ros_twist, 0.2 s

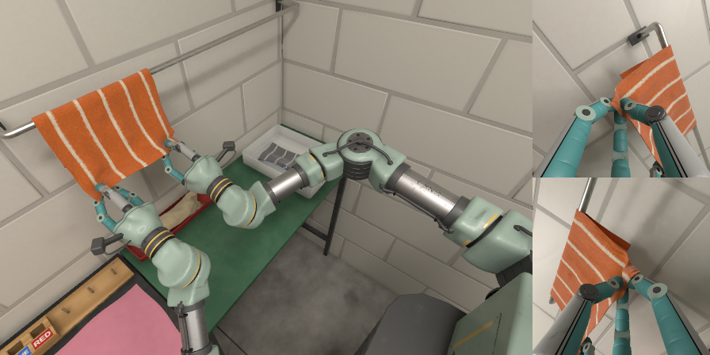R 775 -46 1196, 96 0 28, 28 0 -96, 1, tips 0 -4 148, 7 7 148, -8 7 147. L 775 126 1194, 96 2 28, -28 0 96, 0, tips 0 6 148, 6 -6 148, -7 -6 148. Base. Camera 260 215 1625, 45 -53 -72, -78 -62 -3

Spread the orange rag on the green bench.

right_twist: {linear: {x: -0.077, y: -0.007, z: -0.011}, angular: {x: -0.02, y: 0.31, z: 0.00}}
right_gripper: {position: 0.016}
right_thumb: {thumb_x: 0.000, thumb_y: 0.000, thumb_z: 0.000}
right_index: {index_x: 0.000, index_y: 0.000, index_z: 0.000}
right_middle: {middle_x: 0.000, middle_y: 0.000, middle_z: 0.000}
left_twist: {linear: {x: -0.074, y: -0.010, z: -0.009}, angular: {x: 0.03, y: 0.32, z: -0.04}}
left_gripper: {position: 0.019}
left_thumb: {thumb_x: 0.000, thumb_y: 0.000, thumb_z: 0.000}
left_index: {index_x: 0.000, index_y: 0.000, index_z: 0.000}
left_middle: {middle_x: 0.000, middle_y: 0.000, middle_z: 0.000}
cmd_vel: {linear: {x: 0.000, y: 0.000}, angular: {z: 0.00}}
